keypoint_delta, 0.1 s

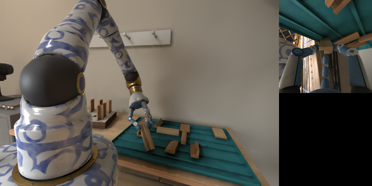R 28 218 551, 26 78 -57, 95 -32 0, 35, tips 0 -26 147, 23 14 147, -20 11 145. Base. Camera 314, 0 15 99, 100 -3 0

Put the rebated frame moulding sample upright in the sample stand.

R507475485513498504485508504t500503499i496496498m500500500 B500500500
